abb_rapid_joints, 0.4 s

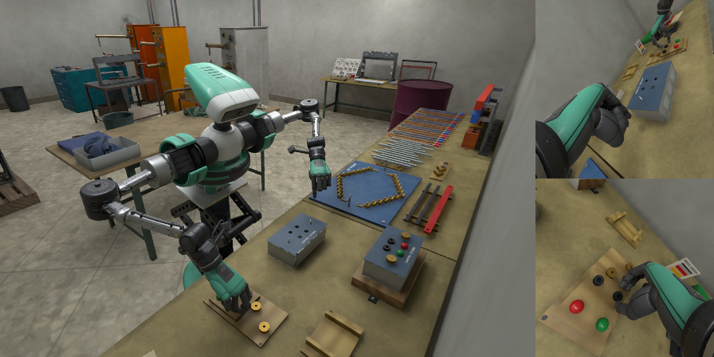R joints 128 88 -119 107 82 -52 14, 523 -407 46, -4 -1 -100, 99 14 -4, 28, tips 15 25 125, 24 68 125, 6 69 125, -10 40 66, -22 39 60. L joints 134 70 -121 131 84 -25 15, 473 85 129, 22 -27 -94, -57 74 -35, 0, tips 21 -44 80, 17 -48 125, 6 -44 75, -10 -40 66, -22 -39 60. Torso joints 174. Base. Camera 936 -762 721, -56 68 -48, 78 63 -1
T_ROB_R: MoveAbsJ [127.6,88.1,-119.0,107.1,81.5,-52.0,14.0], vmax, fine, tool0;
T_ROB_R: g_MoveTo 28.1;
T_ROB_R: Set_thumb [15.0,25.2,124.6];
T_ROB_R: Set_index [23.6,67.9,124.9];
T_ROB_R: Set_middle [6.3,68.6,124.9];
T_ROB_R: Set_ring [-9.9,40.4,65.9];
T_ROB_R: Set_little [-21.7,38.7,59.9];
T_ROB_L: MoveAbsJ [134.0,69.6,-121.4,131.4,84.0,-25.2,15.0], vmax, fine, tool0;
T_ROB_L: g_MoveTo 0.0;
T_ROB_L: Set_thumb [20.9,-44.0,80.3];
T_ROB_L: Set_index [17.2,-47.8,124.5];
T_ROB_L: Set_middle [6.3,-43.7,74.8];
T_ROB_L: Set_ring [-10.1,-40.4,66.3];
T_ROB_L: Set_little [-22.2,-39.1,59.8];
Set_torso [174.1];
Set_base [0.0,0.0,0.0];

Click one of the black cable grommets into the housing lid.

T_ROB_R: MoveAbsJ [125.6,87.8,-119.9,106.6,80.6,-49.3,14.4], vmax, fine, tool0;
T_ROB_R: g_MoveTo 28.7;
T_ROB_R: Set_thumb [15.3,24.9,124.9];
T_ROB_R: Set_index [23.6,68.2,125.0];
T_ROB_R: Set_middle [6.3,68.9,125.0];
T_ROB_R: Set_ring [-10.0,40.4,66.0];
T_ROB_R: Set_little [-21.5,38.7,60.0];
T_ROB_L: MoveAbsJ [133.9,69.3,-121.4,131.2,84.0,-25.1,15.0], vmax, fine, tool0;
T_ROB_L: Set_thumb [21.6,-44.6,80.0];
T_ROB_L: Set_index [17.4,-48.3,125.0];
T_ROB_L: Set_middle [6.3,-43.7,74.7];
T_ROB_L: Set_ring [-10.1,-40.4,66.2];
T_ROB_L: Set_little [-22.2,-39.1,59.7];
